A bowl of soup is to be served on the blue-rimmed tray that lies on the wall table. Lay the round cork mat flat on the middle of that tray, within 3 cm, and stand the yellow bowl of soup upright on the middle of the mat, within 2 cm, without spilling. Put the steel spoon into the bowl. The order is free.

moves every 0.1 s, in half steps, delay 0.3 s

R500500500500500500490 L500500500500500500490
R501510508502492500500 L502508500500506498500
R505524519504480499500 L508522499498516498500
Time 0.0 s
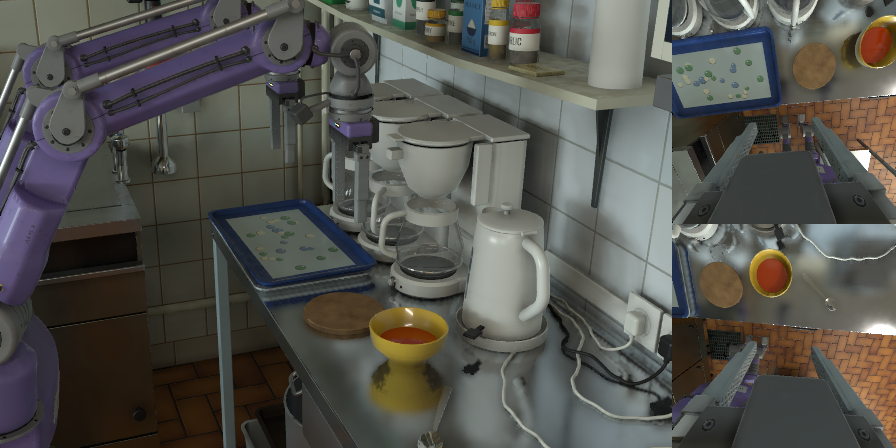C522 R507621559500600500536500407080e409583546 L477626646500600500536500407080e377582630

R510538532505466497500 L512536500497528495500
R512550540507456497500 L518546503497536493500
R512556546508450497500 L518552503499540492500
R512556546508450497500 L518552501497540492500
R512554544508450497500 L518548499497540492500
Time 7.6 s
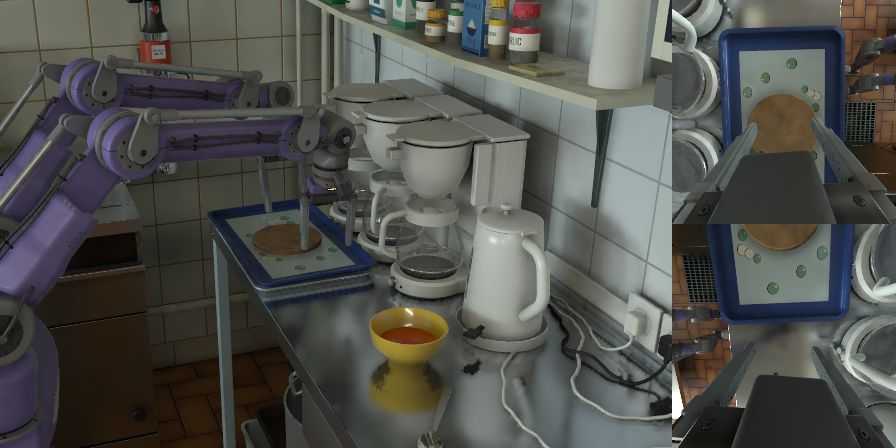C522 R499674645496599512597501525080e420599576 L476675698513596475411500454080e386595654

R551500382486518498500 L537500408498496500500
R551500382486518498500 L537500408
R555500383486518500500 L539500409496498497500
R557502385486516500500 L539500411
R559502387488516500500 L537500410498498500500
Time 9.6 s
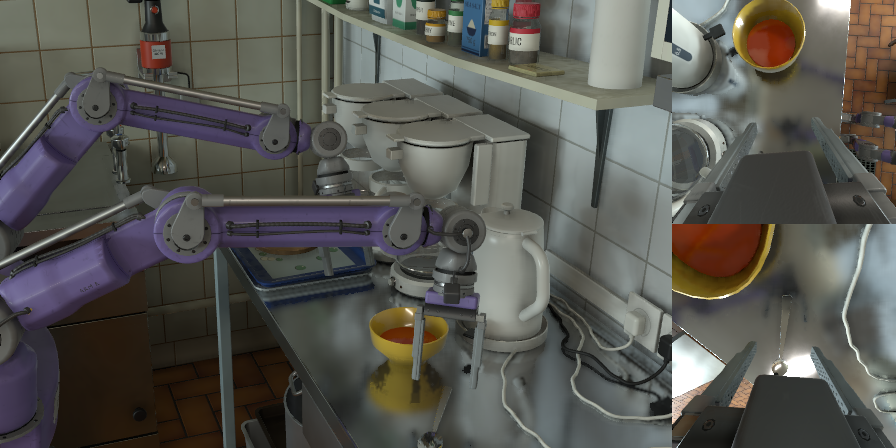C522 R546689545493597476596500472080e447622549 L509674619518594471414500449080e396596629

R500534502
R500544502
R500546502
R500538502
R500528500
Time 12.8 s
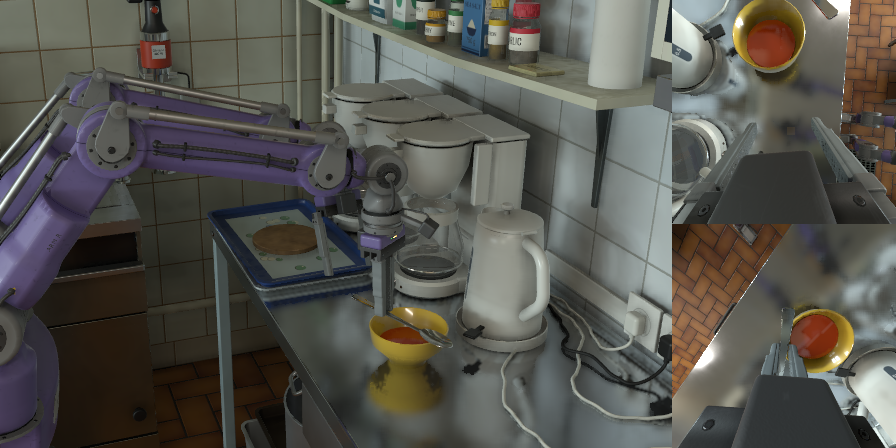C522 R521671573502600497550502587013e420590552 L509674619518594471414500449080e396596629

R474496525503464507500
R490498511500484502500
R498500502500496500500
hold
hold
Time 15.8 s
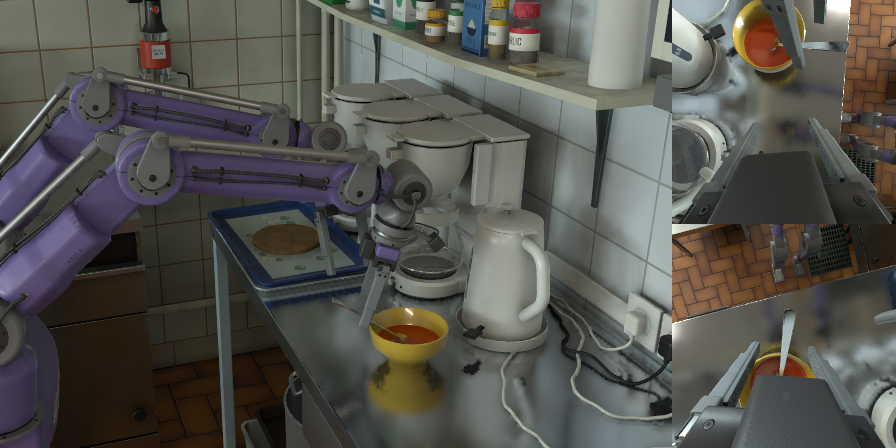C522 R515678584472596500498500600070e433603557 L509674619518594471414500449070e396596629

R543494466500556500500 L517506482
R541502466500560500500 L519508480
R543508466500560500500 L522508477
R543512466500558498500 L524510471
R543518466500558498500 L527512469
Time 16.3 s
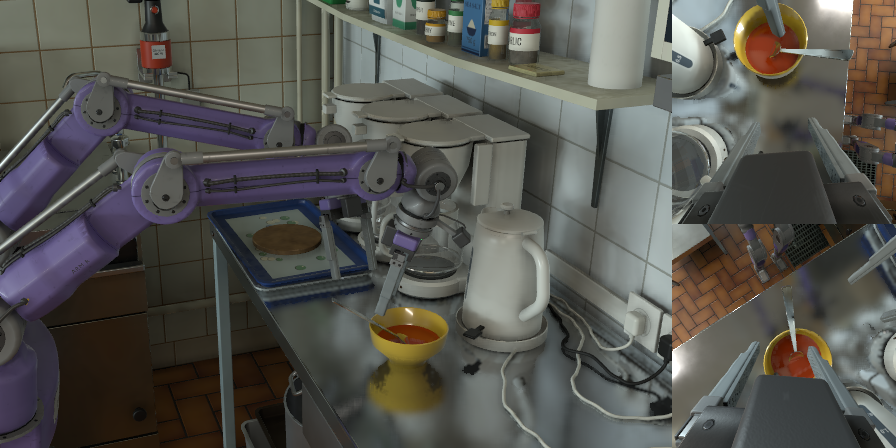C522 R525671578474596509534500594070e439610553 L512675616518594471414500449070e399598628

R543524466500558500500 L529510468
R543528468500556500500 L529510468
R536526471500548500500 L526510471
R527522478500536500500 L519508479
R514514488500520500500 L510504487
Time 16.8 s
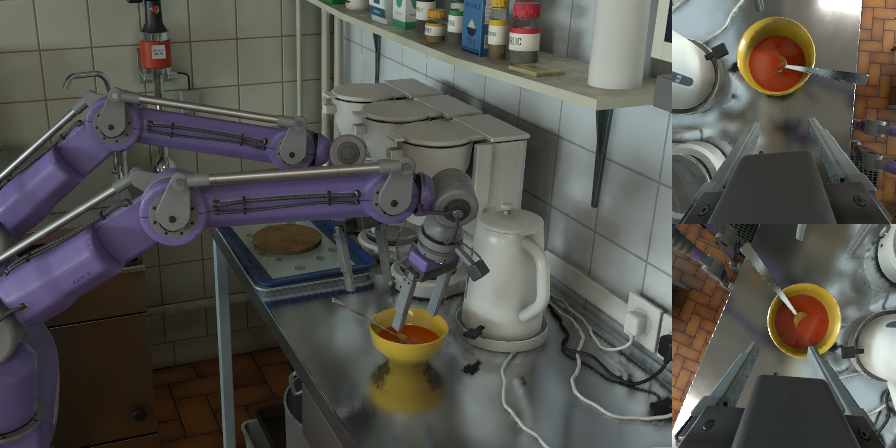C522 R537675569483596522580500560070e444615546 L519678608518594471414500449070e405604625

hold
hold
hold
R497514504 L502514498
R497530508 L505530495
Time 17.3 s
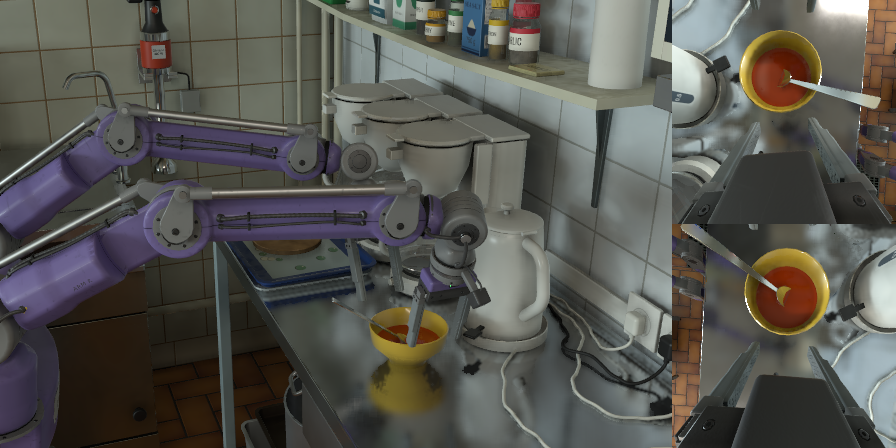C522 R543680564490596526594500535070e445618543 L523680604518594471414500449070e409609623

R496544512 L508544489
R496550516 L510552485
R493542519 L510544483
R491528521 L511528481
R491514519 L509514481
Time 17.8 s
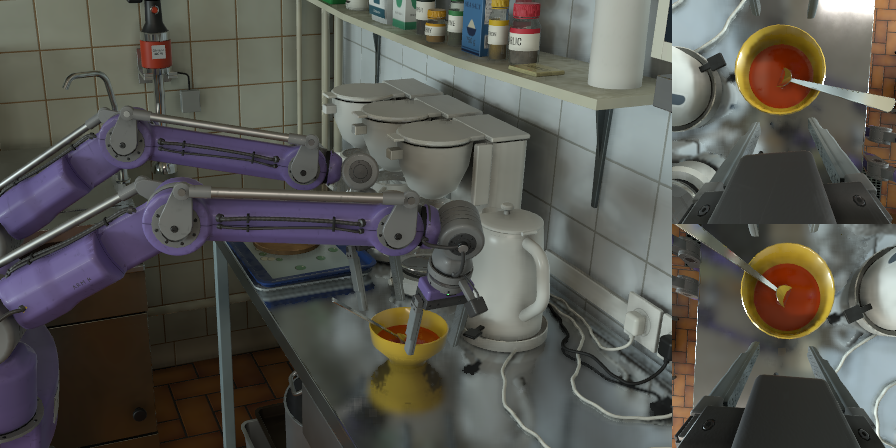C522 R542686565490596526593500536070e445617544 L524686602518594471414500449070e410611623

R492504517 L508504483
R493500517 L508500483
R493500517 L508500485
L507500483
hold
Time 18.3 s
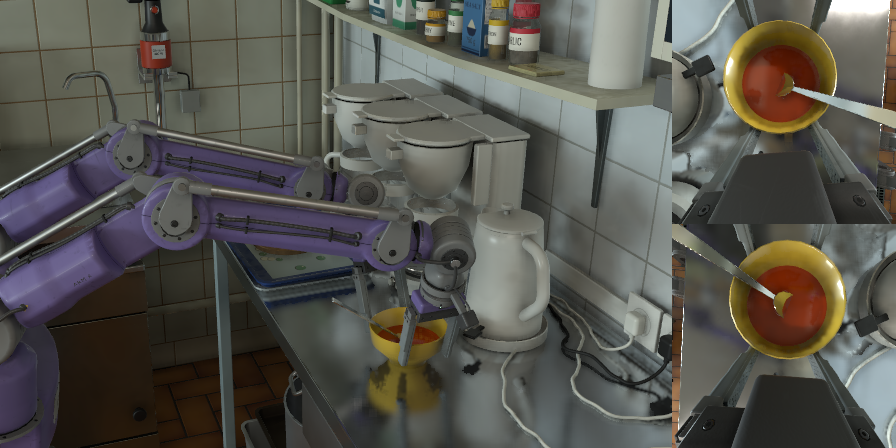C522 R540693570490596526593500536070e444616546 L527693597518594471414500449070e413617621

R495500518
L505500482496496499500
hold
hold
R493484519 L504484484
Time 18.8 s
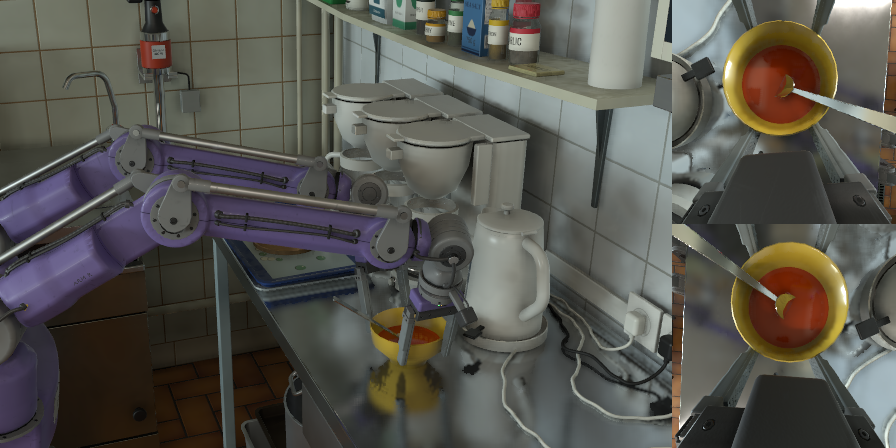C522 R540693570490597524593500537070e444615547 L528693597517595472413501450070e414618620

R488468525 L499466490
R472454538 L483454506
R455450558506504501500 L466452523494496497500
R439462576 L451462544
R429476589506504503500 L441476556494498497500
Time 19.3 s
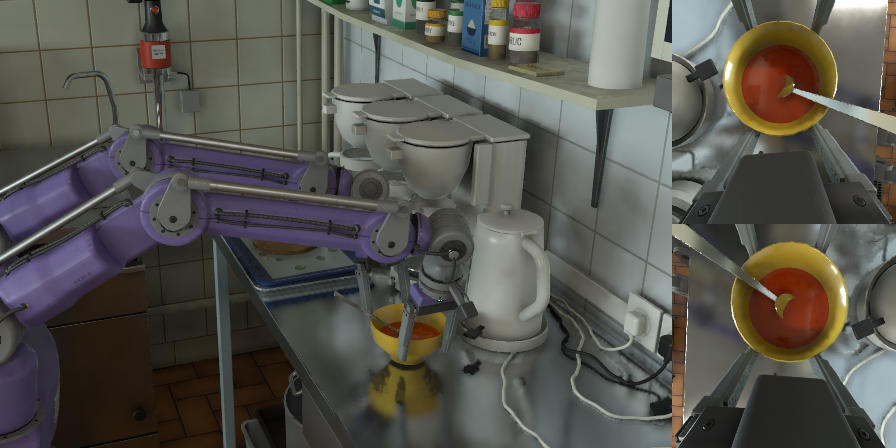C522 R540690571490597523593500537070e443614547 L527690598516595473413500450070e414618620

R426482594 L439484562
R426484596506504503500 L438484564496498499500
R429486599506506503500 L442486566
R433488604 L445488571
R438490606506504503500 L451492574494498499500
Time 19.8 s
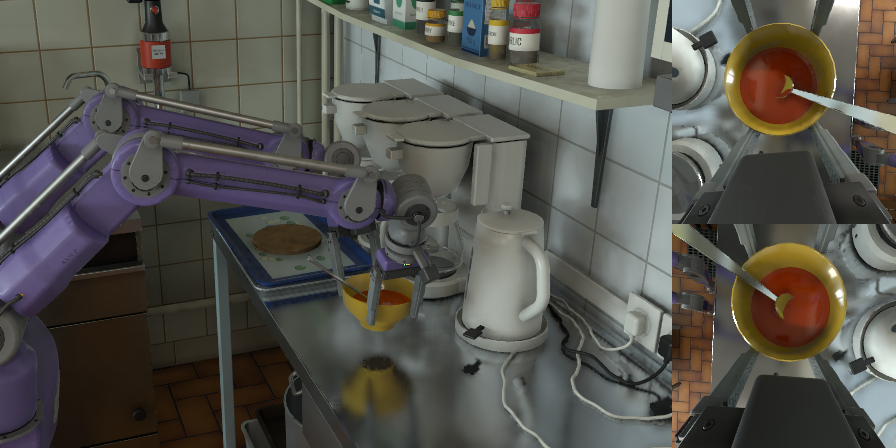C522 R525681587491597524593500536070e431600552 L513681614516595472413501451070e401600627

R442492609 L457494577494500497500
R446494611506504503500 L460494579
R447496614506504503500 L462496581496500499500
R451496614506504501500 L466498582
R453498615506504501500 L468498584
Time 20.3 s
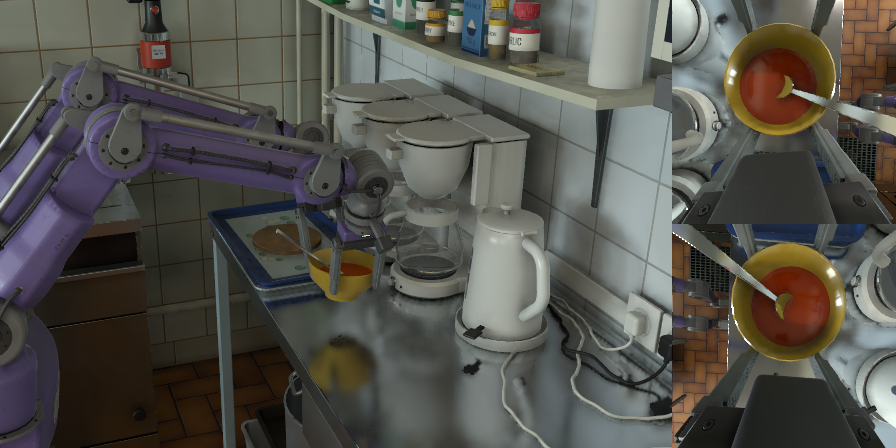C522 R510679611492597524594500533070e421593559 L498679638516595472412501452070e390591634

R455498617506504503500 L468498584494500497500
R455498617 L468500584
R455498617506504503500 L468500584496500499500
R455498617 L470500585
R457500615508504501500 L470500585496500499500
